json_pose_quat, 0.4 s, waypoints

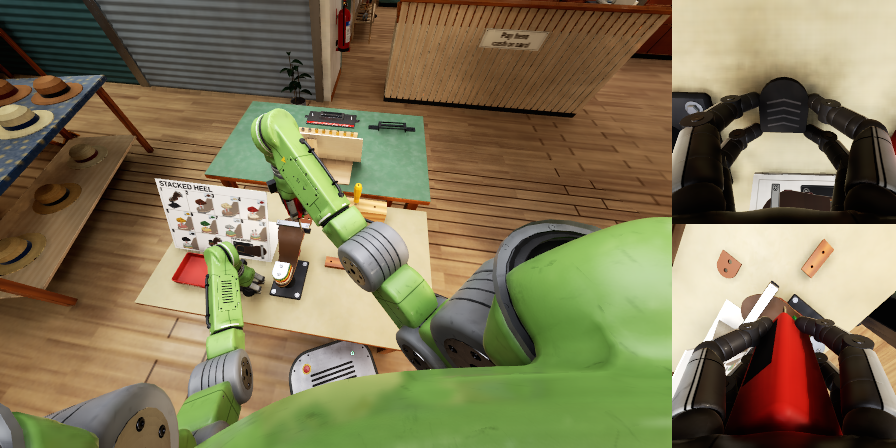R 519 -19 326, 0 -1 -100, -97 -24 0, 20, tips 19 -18 146, 18 18 146, -18 18 145, -18 -18 145. L 448 215 19, 0 0 -100, 43 90 0, 43, tips 18 29 146, 18 -30 146, -18 -30 146, -18 30 146. Base. Camera 102 -19 858, 52 -16 -84, -28 -96 0
{"right": {"position": [0.519, -0.019, 0.326], "rotation": [0.003, 0.787, -0.617, 0.003], "gripper": 0.020, "thumb": [0.019, -0.018, 0.146], "index": [0.018, 0.018, 0.146], "middle": [-0.018, 0.018, 0.145], "ring": [-0.018, -0.018, 0.145]}, "left": {"position": [0.448, 0.215, 0.019], "rotation": [0.001, -0.221, -0.975, 0.001], "gripper": 0.043, "thumb": [0.018, 0.029, 0.146], "index": [0.018, -0.030, 0.146], "middle": [-0.018, -0.030, 0.146], "ring": [-0.018, 0.030, 0.146]}, "base": [0.000, 0.000, 0.000]}

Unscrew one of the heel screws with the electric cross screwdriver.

{"right": {"position": [0.451, 0.052, 0.324], "rotation": [0.000, 0.892, -0.452, 0.001], "gripper": 0.006, "thumb": [0.018, 0.003, 0.136], "index": [0.018, -0.014, 0.129], "middle": [-0.018, -0.014, 0.129], "ring": [-0.018, 0.014, 0.129]}, "left": {"position": [0.448, 0.215, 0.014], "rotation": [0.001, -0.216, -0.976, 0.001], "gripper": 0.029, "thumb": [0.018, 0.028, 0.146], "index": [0.018, -0.030, 0.147], "middle": [-0.018, -0.030, 0.147], "ring": [-0.018, 0.029, 0.146]}}
